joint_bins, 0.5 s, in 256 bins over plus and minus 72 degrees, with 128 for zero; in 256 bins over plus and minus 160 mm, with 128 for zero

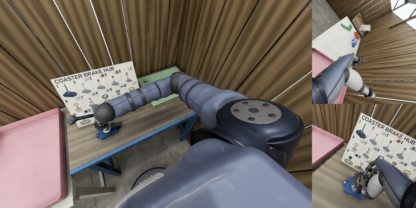R joints 60 23 -85 110 23 -82 103, 499 27 988, 6 29 -96, 99 -16 1, 8, tips 18 30 107, 18 62 109, 6 45 62, -10 43 56, -22 42 51. L joints 28 16 24 143 -5 -95 114, 476 444 1338, 100 1 7, -2 -92 40, 96, tips 15 12 123, 21 -106 124, 4 -106 125, -13 -107 122, -28 -104 102. Torso joints 816. Base. Head -36 55. Camera 109 -43 1517, 47 -34 -82, -59 -80 0

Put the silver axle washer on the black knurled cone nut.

126 128 127 126 126 130 128 0 128 128 128 128 128 128 128 128 128 128 128 128 128 128 128 128 128 128 128 128 128 128 255 128 128 128 128 128 128 128 128 128 128 128 128 128 128 128 128 128 128 128 128 128
